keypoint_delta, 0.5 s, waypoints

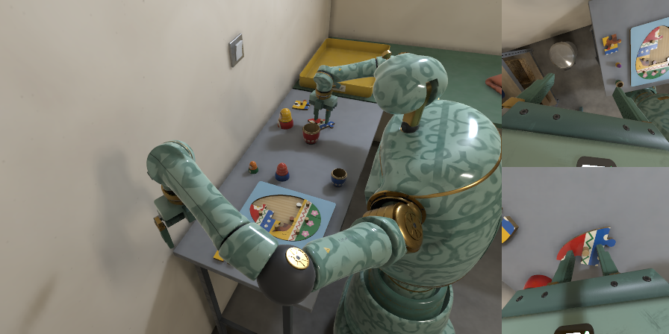R 244 908 1255, 0 100 1, 80 1 -60, 42. L -182 629 477, 0 100 1, 81 -1 59, 110. Base. Camera 939, -5 68 73, 100 8 0

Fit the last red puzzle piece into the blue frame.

R501504500532500476468499524 L500500500 B500500500
